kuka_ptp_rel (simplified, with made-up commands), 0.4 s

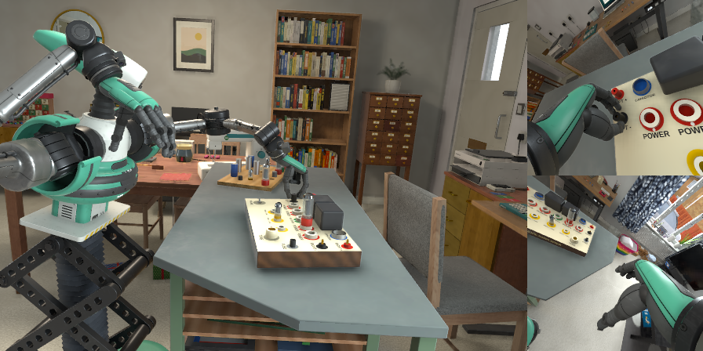R joints 131 91 -65 127 -79 104 -142, 342 -327 289, 1 0 -100, 100 0 1, 96, tips 15 -12 123, 21 106 124, 4 106 125, -13 107 122, -28 104 102. L joints 110 40 -96 94 61 -86 86, 619 184 73, -1 -2 -100, -85 -52 1, 22, tips 15 -28 124, 24 -65 126, 7 -65 125, -10 -40 66, -22 -39 60. Torso joints 196. Base. Camera 684 -1038 433, -13 96 -24, 99 15 5

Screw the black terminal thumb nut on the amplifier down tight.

R: PTP_REL {A1 0.04, A2 -0.01, A3 0.08, A4 0.02, A5 0.06, A6 0.07, A7 0.03}
L: PTP_REL {A1 1.74, A2 -19.43, A3 -6.45, A4 -27.08, A5 14.14, A6 -21.05, A7 35.62}
L: GRIP(14.6)
L: SET_thumb({thumb_x 0.2, thumb_y -5.4, thumb_z 0.0})
L: SET_index({index_x 0.0, index_y 6.0, index_z -1.0})
L: SET_middle({middle_x 0.0, middle_y 4.0, middle_z 0.0})
